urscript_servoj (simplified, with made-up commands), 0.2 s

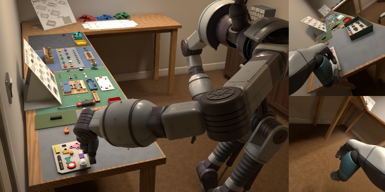R joints 11 63 -86 110 -23 -82 160, 74 -415 516, 0 -1 -100, 50 -86 1, 60, tips 21 18 153, 30 98 155, 6 98 154. L joints 107 45 -108 88 119 -44 -56, 736 154 906, 1 1 -100, -15 99 1, 10, tips 24 -37 133, 26 -79 136, 9 -54 93. Torso joints 501. Base. Camera 792 1146 1676, -23 -86 -45, -97 25 2
right: servoj([0.1972, 1.0997, -1.4960, 1.9206, -0.4025, -1.4259, 2.7908])
right: rq_move(127)
right: set_thumb([0.021, 0.018, 0.153])
right: set_index([0.030, 0.098, 0.155])
right: set_middle([0.006, 0.098, 0.154])
left: servoj([1.8688, 0.7875, -1.8771, 1.5361, 2.0805, -0.7745, -0.9696])
left: rq_move(235)
left: set_thumb([0.024, -0.037, 0.133])
left: set_index([0.026, -0.079, 0.136])
left: set_middle([0.009, -0.054, 0.093])
set_torso([0.501])
set_base([0.000, 0.000, 0.0000])

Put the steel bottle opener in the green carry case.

right: rq_move(126)
right: set_thumb([0.022, 0.018, 0.153])
left: servoj([1.8665, 0.7875, -1.8753, 1.5341, 2.0827, -0.7748, -0.9728])
left: set_index([0.025, -0.079, 0.135])
left: set_middle([0.009, -0.055, 0.093])
set_base([0.003, -0.011, -0.0163])
